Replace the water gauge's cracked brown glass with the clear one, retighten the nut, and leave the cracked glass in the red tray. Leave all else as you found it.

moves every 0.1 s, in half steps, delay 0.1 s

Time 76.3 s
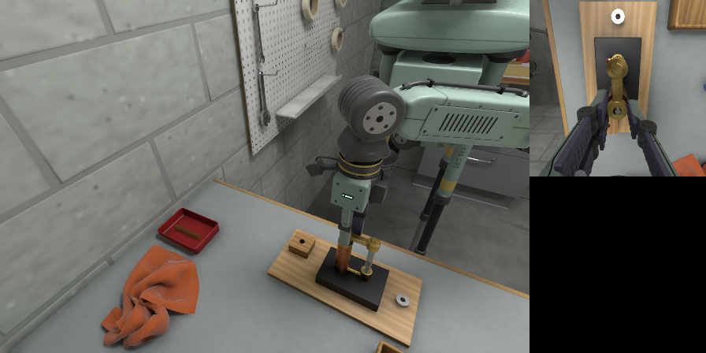C538 R533601337500600500447500415022e619560351

R500510500
R500508500
hold
hold
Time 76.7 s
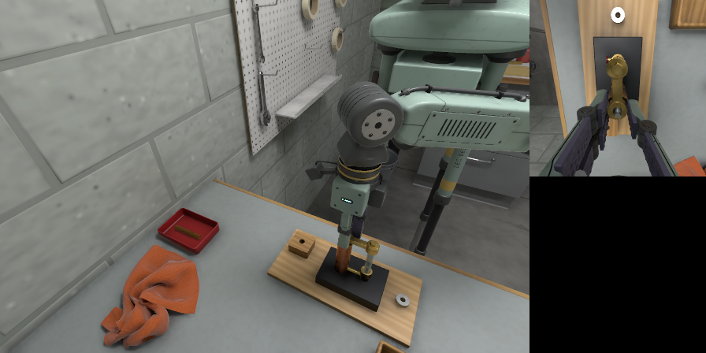C538 R533603337500600500447500415022e620561351

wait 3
R502502499
hold
hold
R500502500500500500514
hold
hold
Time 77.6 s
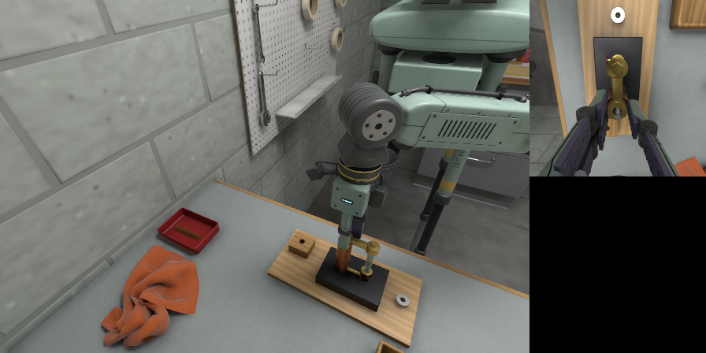C538 R533603336500600500447500415027e620561351

hold
hold
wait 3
R500472500
R502448499
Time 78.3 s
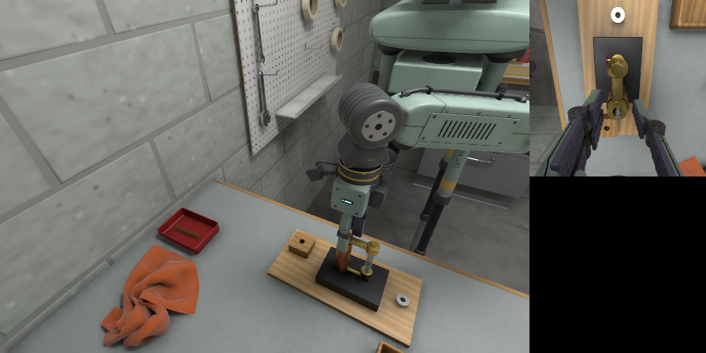C538 R533603336500600500447500415037e620561351

R506440498500508500500
R515454493500520500500
R532474479500544500500
R551492467500568500500e535524495
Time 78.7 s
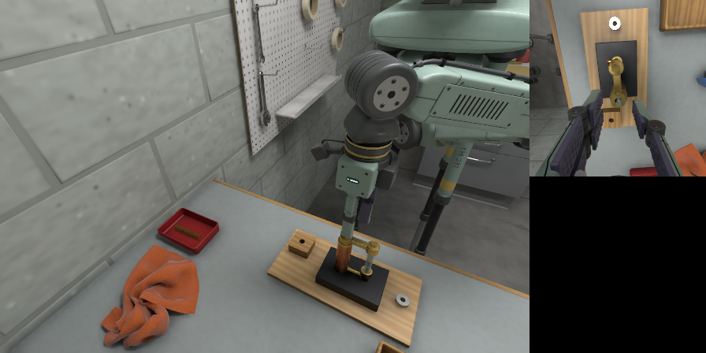C538 R535592336500600500439500420037e619558352

R569502455500592500500e545538492
R578504450500604500500e549540494
R579506452500606500500e555526505
R575512456499604498500e555508515
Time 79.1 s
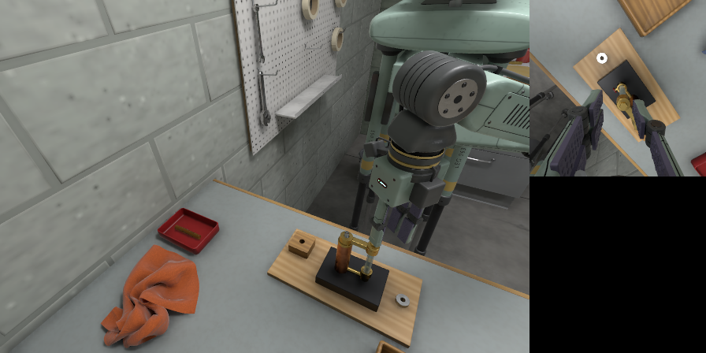C538 R549592326499600500404499473037e627565351

R557532465499590498500e547508514
R537558476499574498500e537524504
R518588488500558500500e537528504
R505604496500546500500e527534499
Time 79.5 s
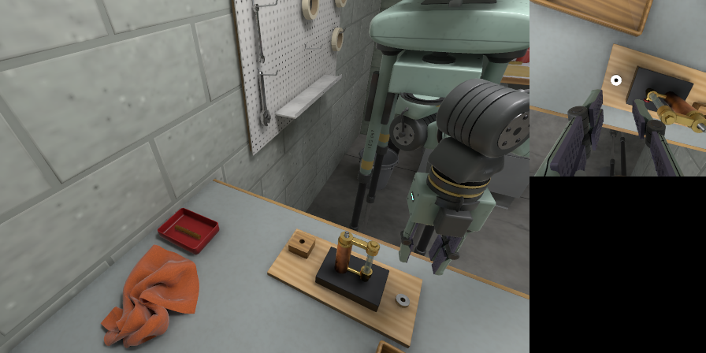C538 R559600320500600500405500532037e637568353

R500590500500534500500e519536495
R498566501500524500500
R500534500
hold
